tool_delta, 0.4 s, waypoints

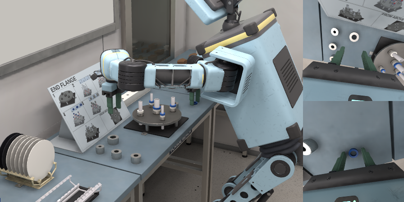R 219 895 2212, 0 100 -1, 59 1 81, 47. L -158 743 1767, 0 100 0, 45 0 89, 53. Base. Camera 908, 0 37 93, 100 1 0

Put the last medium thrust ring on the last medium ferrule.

R500500500500500500476 L500500500 B500500500
